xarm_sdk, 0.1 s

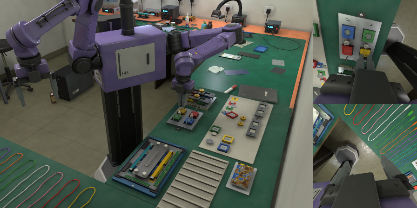R 365 -459 1090, 0 0 -100, 0 -100 0, 94. L 327 139 869, 0 0 -100, -83 -55 0, 10. Base. Camera 1260 -489 1563, -75 40 -53, 47 88 -1
right.set_servo_cartesian([365.0, -459.0, 1089.9, 180.0, 0.0, 0.0])
right.set_gripper_position(850)
left.set_servo_cartesian([327.2, 138.9, 868.7, -179.9, 0.0, -56.4])
left.set_gripper_position(92)
base.move(0.0, 0.0, 0.0)

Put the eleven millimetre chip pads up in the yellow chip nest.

right.set_servo_cartesian([365.1, -459.3, 1089.7, 180.0, 0.0, 0.0])
left.set_servo_cartesian([326.6, 139.6, 858.6, -179.9, 0.0, -56.4])
left.set_gripper_position(69)
